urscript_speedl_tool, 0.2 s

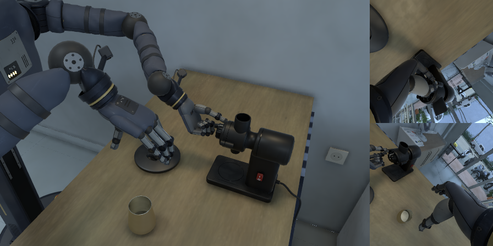R -86 431 465, 0 100 0, 99 0 -17, 96, tips 15 -12 123, 21 106 124, 4 106 125, -13 107 122, -28 104 102. L 119 552 706, 91 0 -40, -3 -100 -6, 1, tips 16 -33 124, 16 -55 126, 6 -43 73, -10 -40 65, -21 -39 59. Base. Camera 717, 1 61 79, 100 -1 0

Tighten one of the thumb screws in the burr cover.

speedl(in_tool([0.000, 0.000, 0.000, 0.00, 0.00, 0.00]), a=5) # right
rq_move(0) # right
set_thumb([0.000, 0.000, 0.000]) # right
set_index([0.000, 0.000, 0.000]) # right
set_middle([0.000, 0.000, 0.000]) # right
set_ring([0.000, 0.000, 0.000]) # right
set_little([0.000, 0.000, 0.000]) # right
speedl(in_tool([0.001, -0.002, 0.002, 0.00, 0.01, 1.77]), a=5) # left
rq_move(255) # left
set_thumb([0.001, -0.014, 0.000]) # left
set_index([0.005, 0.016, -0.006]) # left
set_middle([0.005, 0.000, -0.003]) # left
set_ring([0.000, 0.000, -0.006]) # left
set_little([0.001, -0.001, -0.007]) # left
set_base([0.000, 0.000, 0.00])
